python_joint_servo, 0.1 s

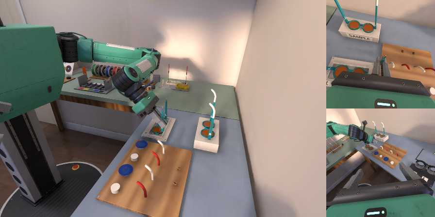R joints 29 49 3 141 -90 82 6, 434 -204 266, 44 73 -53, 84 -55 -5, 110. L joints 78 41 -84 119 -142 89 86, 620 160 102, 67 10 -74, 15 -99 0, 5. Torso joints 548. Base. Camera 839 -321 456, -37 80 -48, 90 43 2
right.servo_j([0.508, 0.858, 0.057, 2.463, -1.563, 1.438, 0.103])
right.gripper.move(0.110)
left.servo_j([1.357, 0.713, -1.466, 2.080, -2.472, 1.560, 1.495])
left.gripper.move(0.005)
torso.move(0.548)
base.move(0.000, 0.000, 0.000)

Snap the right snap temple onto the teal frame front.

right.servo_j([0.509, 0.858, 0.055, 2.462, -1.564, 1.438, 0.103])
left.servo_j([1.328, 0.801, -1.468, 2.178, -2.489, 1.562, 1.510])
left.gripper.move(0.000)
